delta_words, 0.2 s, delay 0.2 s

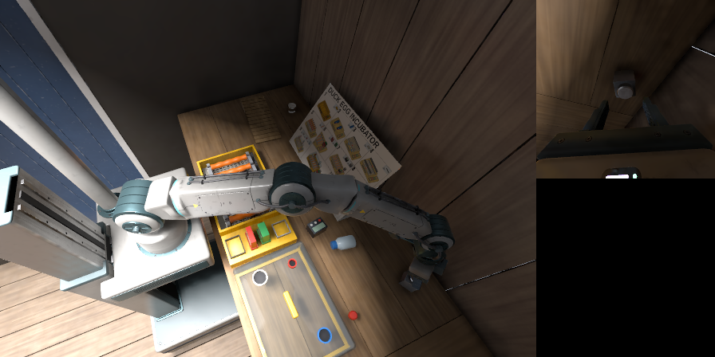R 449 789 184, 26 94 -22, 64 0 77, 60. Base. Camera 881, 0 83 55, 100 0 0

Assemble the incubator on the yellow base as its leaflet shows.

R right 2 down 35 near 1 B500500500
